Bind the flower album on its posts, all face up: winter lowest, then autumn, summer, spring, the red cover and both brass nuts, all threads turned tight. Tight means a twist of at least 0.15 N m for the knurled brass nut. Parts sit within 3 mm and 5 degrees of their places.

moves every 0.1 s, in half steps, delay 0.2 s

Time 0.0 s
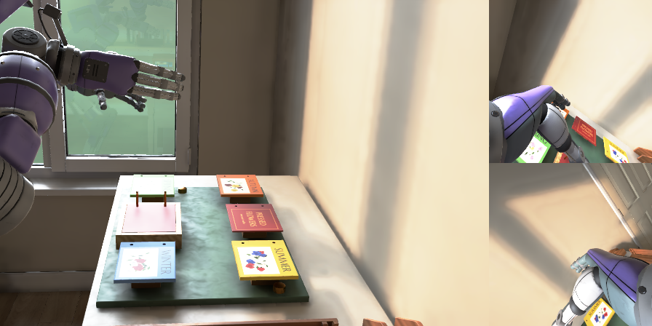C519 R461552497558525578580503440096t515488623i521606624m504606625r487607622e420577411 L424589602563545436429500430096t515512623i521394624m504394625r487393622e332630612

hold
B500501500
B501504500
B503508500
B504513500
B505517500
B507520500
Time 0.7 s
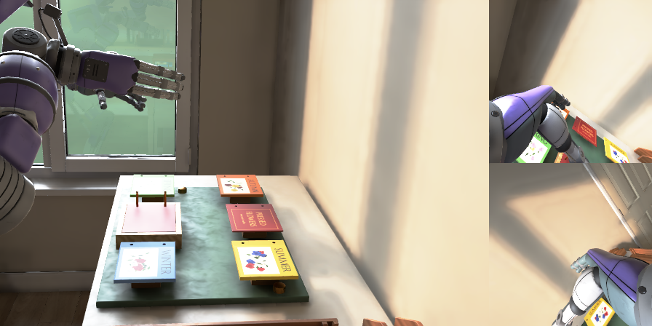C519 R461552498558525578580503440096t515488623i521606624m504606625r487607622e420577413 L423589603563545436429500430096t515512623i521394624m504394625r487393622e332630614

B508523500
B509527499
B509530499
B510532500
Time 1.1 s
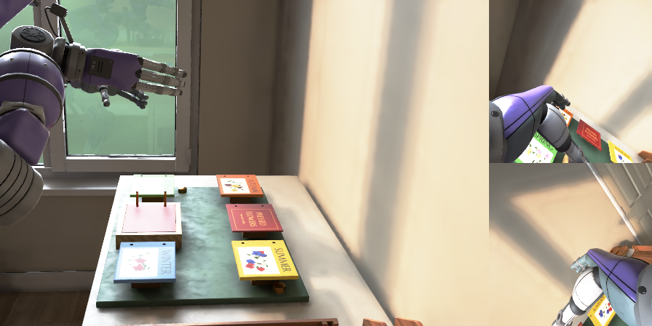C519 R461552507558525578580503440096t515488623i521606624m504606625r487607622e420577422 L423589612563545436429500430096t515512623i521394624m504394625r487393622e332629623

B511534500
B512536500
B512537499
B512537499
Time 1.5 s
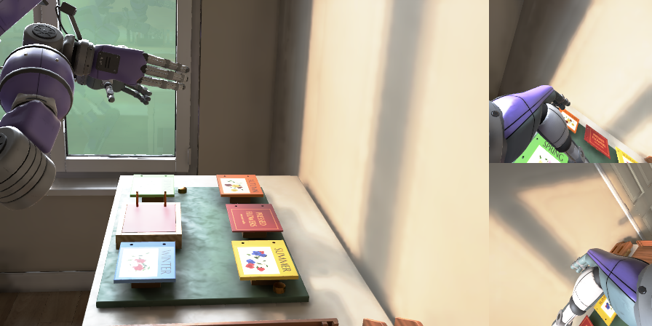C519 R461552521558525578580503440096t515488623i521606624m504606625r487607622e420577436 L423589627563545436429500430096t515512623i521394624m504394625r487393622e332629637

B512538500
B512538500
B512538500
B512537499
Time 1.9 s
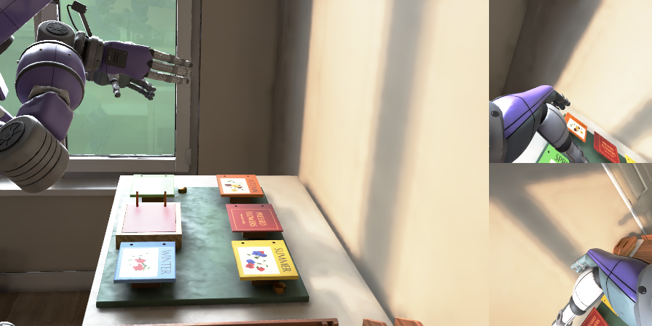C519 R461552539558525577580503439096t515488623i521606624m504606625r487607622e420577453 L423589644563545436429500430096t515512623i521394624m504394625r487393622e332629654

B511535499
B510534500
B510531500
B509528500
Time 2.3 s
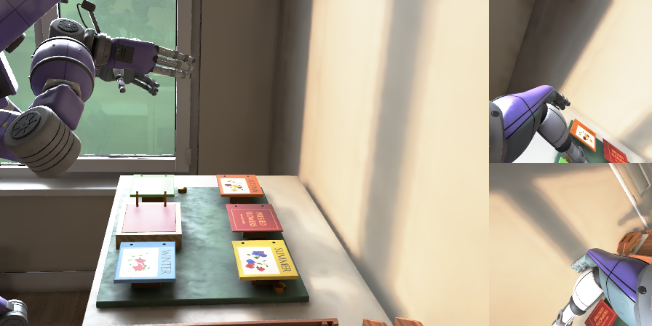C519 R460552555558525577579503439096t515488623i521606624m504606625r487607622e419577470 L424589660562545436429499430096t515512623i521394624m504394625r487393622e332629671

B508525500
B507522500
B506519499
B505515499
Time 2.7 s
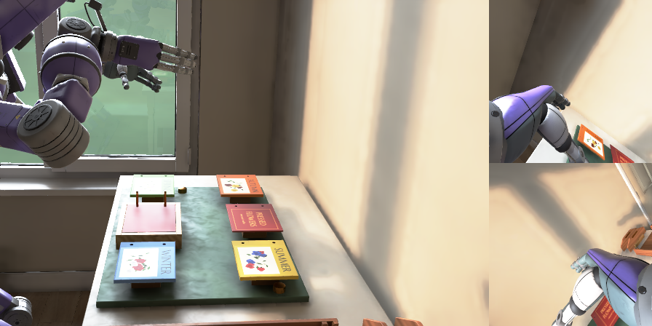C519 R460552568558525577579503439096t515488623i521606624m504606625r487607622e419577483 L423589674562545436429499430096t515512623i521394624m504394625r487393622e332629684

B503510500
B502506500
hold
hold
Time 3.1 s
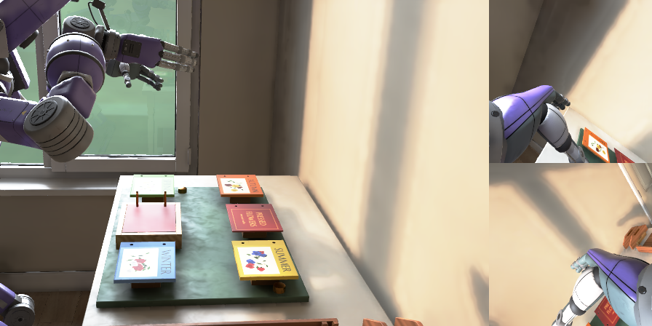C519 R460552575558525577579503439096t515488623i521606624m504606625r487607622e419577490 L423589681562545436428499430096t515512623i521394624m504394625r487393622e332629691

hold
Rt500499499i500502499
Rt500492497i500509496m500505498r500502499
Rt499485492i500518490m500512493r500509495
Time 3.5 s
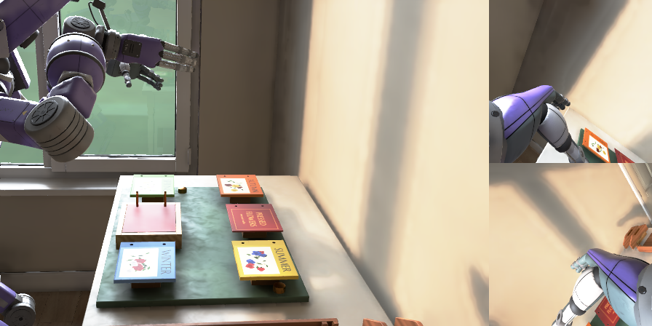C519 R460552575558525577579503439096t515488623i521606624m504606625r487607622e419577490 L424589681562545436428500430096t515512623i521394624m504394625r487393622e332630692

Rt500480487i500521485m500520486r500516490
Rt501483486i500517487m500515488r500518488
Rt499490492i500510490m500510492r500512491
Rt500495495i500505494m500507494r500507494
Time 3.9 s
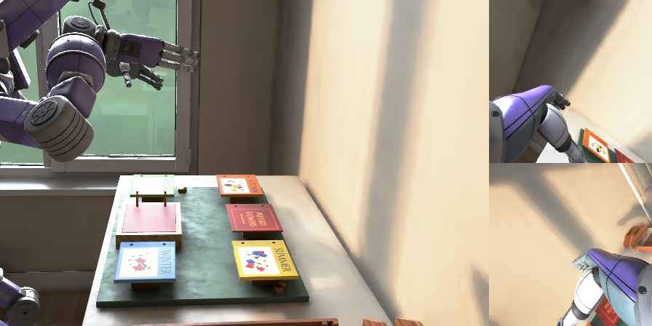C519 R460552575558525577579503439096t515475616i521620618m504617619r487615617e419577490 L423589681562545436428500430096t515512623i521394624m504394625r487393622e332630692

Rt500498497r500506495
Rt501499498i500501499r500504496
R502502499
R507514495494498502500
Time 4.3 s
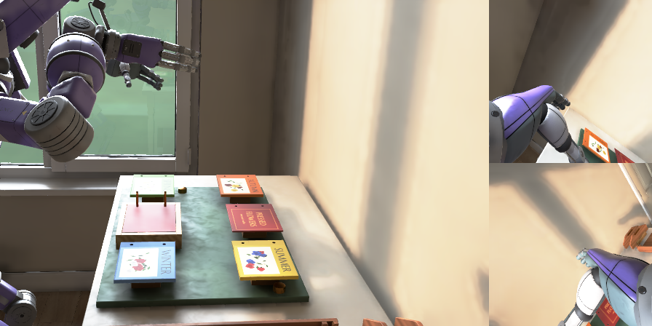C519 R460552575558525577579503439096t515464607i521629607m504630609r487628607e419577490 L423589681562545436428500430096t515512623i521394624m504394625r487393622e332630692

R515534488487498505500
R522554479479496508500
R529574470472492511500e467526463
R532594460465490515500e459534456
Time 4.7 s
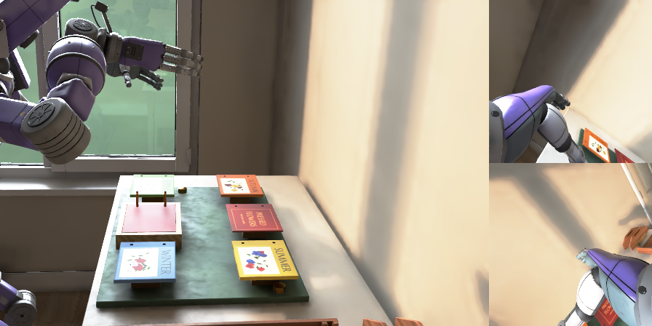C519 R462555574557530576580501440096t515464606i521630607m504631608r487631605e417578488 L423589681562545436428500430096t515512623i521394624m504394625r487393622e332630692

R529612448460486518500e444524449
R521624438457484516500e431514443
R512632425453480516500e420506443
R502632416451478517500e421492451
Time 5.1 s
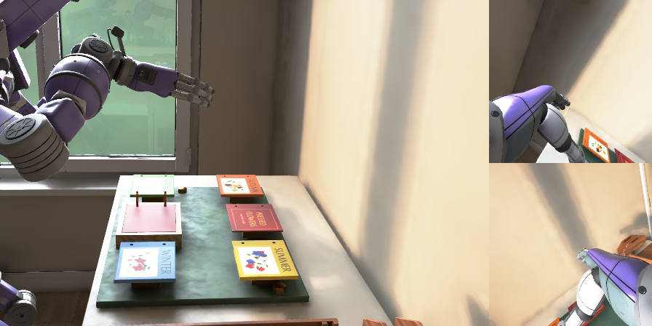C519 R468576566547553570584496447096t515464606i521630607m504631608r487631604e409584479 L424589681562545436428499430096t515512623i521394624m504394625r487393622e332629692

R492630407449474517500
R481620405449472517500
R471604402450470515500e429448476
R465590404454470513500e439436485
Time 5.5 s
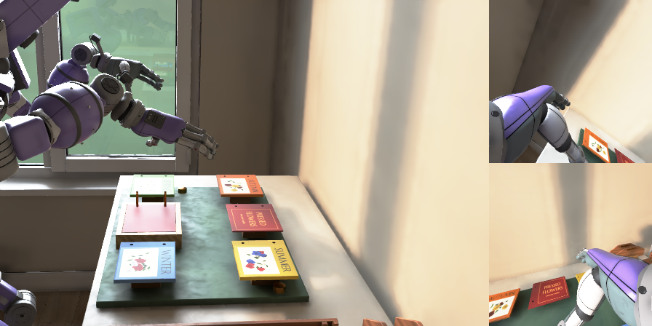C519 R468606547529580552593490464096t515464606i521630607m504631608r487631604e391582468 L423589681562545436428499430096t515512623i521394624m504394625r487393622e332630692

R463574409456470513500e448428492
R467558419461472511500e465432503
R470544428465474509500e472436506
R473532442471476507500e483444511
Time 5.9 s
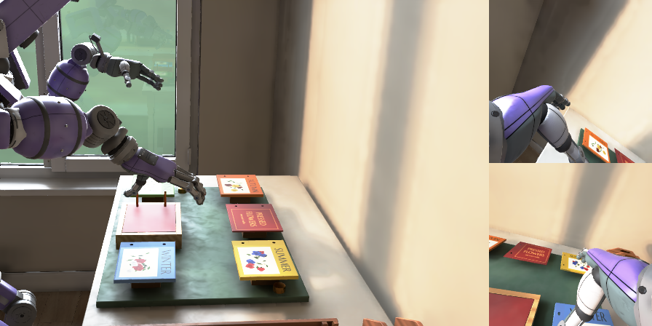C519 R461626526511596525599491490096t515464606i521630607m504631608r487631604e378569464 L423589681562545436428500430096t515512623i521394624m504394625r487393622e332630692

R478520455476480505500e490454512
R486512469484486504500e495468510
R493506481491492504500
hold
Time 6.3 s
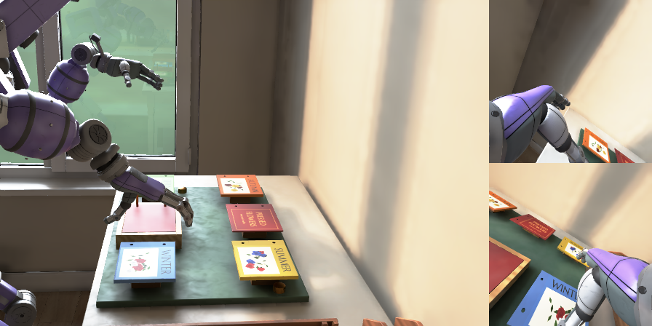C519 R455634512504600505599496509096t515464606i521630607m504631608r487631604e373557466 L423589681562545436428500430096t515512623i521394624m504394625r487393622e332630692

hold
hold
R499516503t500505505i500494505m500495505r500495504
R501534504500498500500
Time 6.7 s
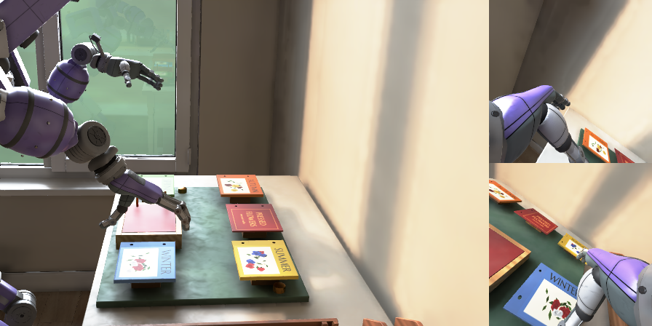C519 R454634509502600500599498513096t515464606i521630607m504631608r487631604e373555466 L423589681562545436428500430096t515512623i521394624m504394625r487393622e332630692

R503554503499496498500i500494505m500495505r500496504
R503568503499496498500t500503502i500495504m500494504r500496504
R501564504t500502502i500496503m500495504r500496504
R501552502500498500500t500505504i500494504m500493505r500493505
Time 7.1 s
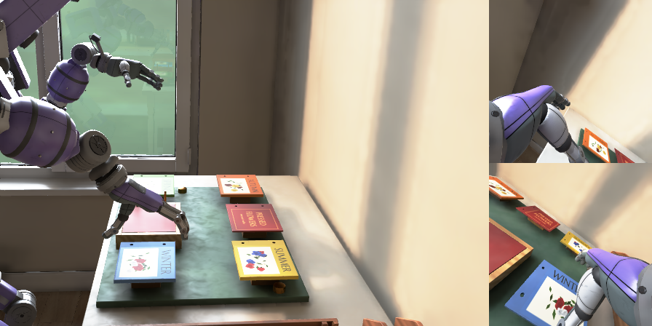C519 R454641510503600500599497514096t515468611i521624612m504626612r487626608e375559465 L423589681562545436428500430096t515512623i521394624m504394625r487393622e332630692

R500534500t500508506i500490507m500490507r500489507
R500522500t500510506i500492506m500495504r500492505
R500510500t500508504i500495503m500495503
Rt500504503m500499500r500495503
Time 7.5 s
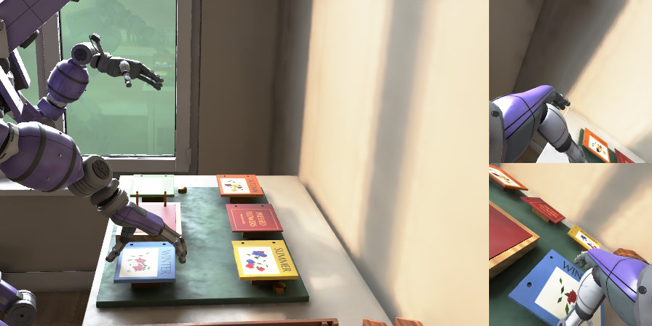C519 R454652510503600500599497516096t515473615i521618617m504618618r487619614e379567465 L423589681562545436428500430096t515512623i521394624m504394625r487393622e332630692

Rt500505501i500491503m500496501r500495504
Rt501516505i500484505m500493501
R500498500t501526507i500479506m500490502r500495502
R498482501t501524507r500492502
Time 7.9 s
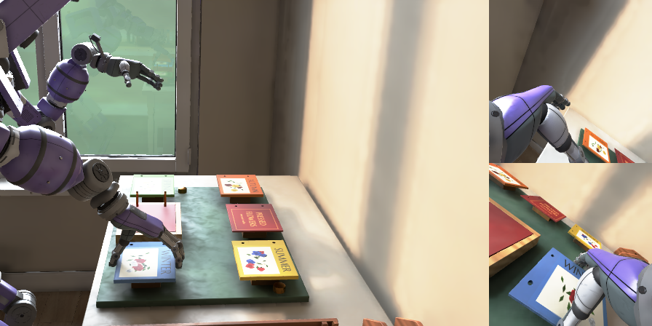C519 R454653510503600500599497516096t515477618i521614619m504614621r487612619e379568464 L423589681562545436428500430096t515512623i521394624m504394625r487393622e332630692

R499460503t500527507i499478507m500489503
R500430506i499480506m500491503r500496501
R498414516t498525506i499481506r500497501
R493430548t497520505i500483505m501493502r501498501
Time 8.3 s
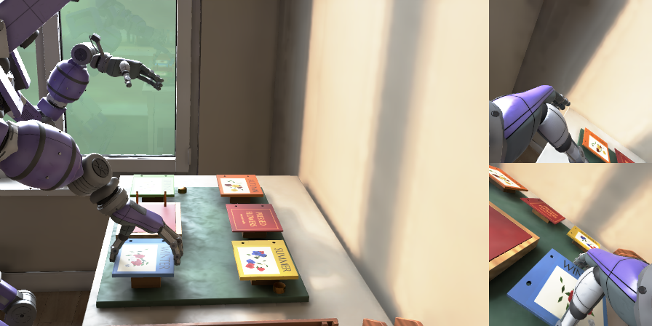C519 R454649510503600500599497516096t517479618i521611621m504610622r487609620e378565465 L424589681562545436428500430096t515512623i521394624m504394625r487393622e332630692

R488462582t496514503i500486504m501494501
R487490599t496509502i500488504m501494501r501497501
R486502604t496505501i500489504m500495501
R484506605t496503500i500489504
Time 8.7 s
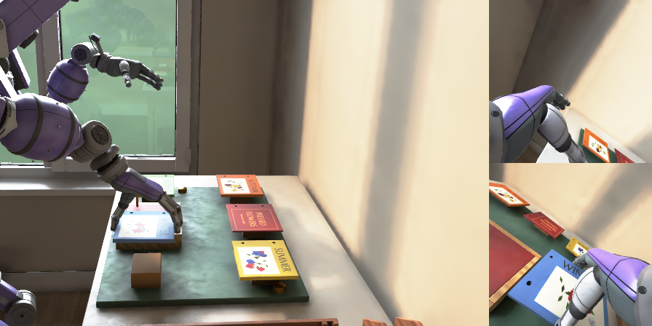C519 R453636520503600500599497516096t517480619i521613620m504612623r488611620e378562465 L423589681562545436428500430096t515512623i521394624m504394625r487393622e332630692

R484506603t497503500i500490504m500495501e578664541
R486506602r500497501
R486504597t499506502i499490504
R487504578t499508503i499489504
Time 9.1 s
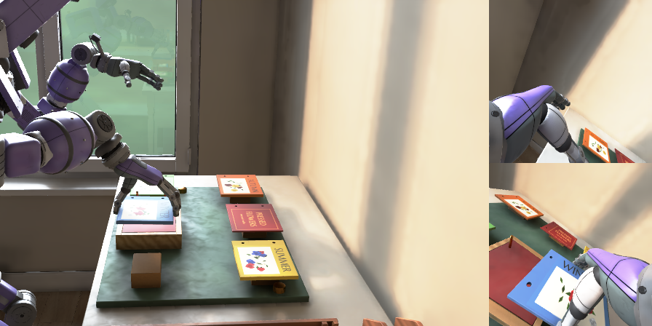C519 R449637542503600501599497516096t515479618i521612621m504611623r488611620e392591469 L423589681562545436428500430096t515512623i521394624m504394625r487393622e332629692

R490502553
R495500526
R499500509t499506502i499490504
Rt499504501i499491503
